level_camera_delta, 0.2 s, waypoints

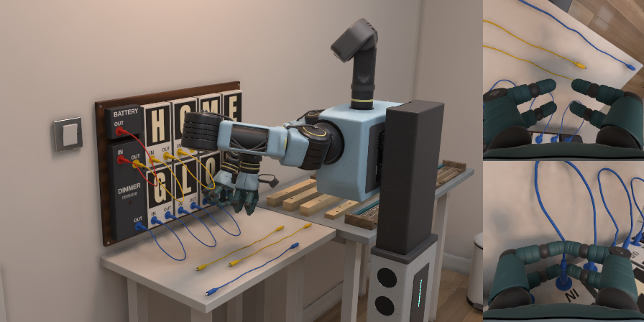R -87 680 1826, -34 87 -37, -55 -50 -67, 0, tips 19 -4 107, 19 5 107, -19 10 107, -19 -10 106. L 14 609 1582, -11 99 -12, -23 -14 -96, 18, tips 19 17 109, 19 -17 109, -19 -17 109, -19 17 109. Base. Camera 741, 0 27 96, 100 -1 0

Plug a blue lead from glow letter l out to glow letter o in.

R493500507501501501500t500513488i500480480m500481482r500519482 L500500500500500500501t500500500i500499500m500500500r500500500 B500500500
